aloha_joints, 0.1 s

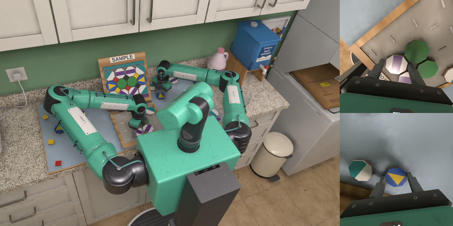R joints 84 33 -94 79 -94 82 -74, 687 -197 31, 0 0 -100, -86 -50 0, 57. L joints 100 22 -113 115 90 -69 137, 460 35 42, 0 0 -100, 71 -70 0, 64. Torso joints 651. Base. Camera -412 373 1207, 59 -35 -73, -41 -91 11
[1.743, 0.377, -1.977, 2.010, 1.566, -1.196, 2.394, 0.59, 1.474, 0.568, -1.648, 1.376, -1.634, 1.429, -1.284, 0.51, 0.651, 0.000, 0.000, 0.000]

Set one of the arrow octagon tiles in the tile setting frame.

[1.742, 0.375, -1.976, 2.004, 1.573, -1.199, 2.388, 0.64, 1.472, 0.567, -1.648, 1.374, -1.634, 1.428, -1.285, 0.42, 0.651, 0.000, 0.000, 0.000]
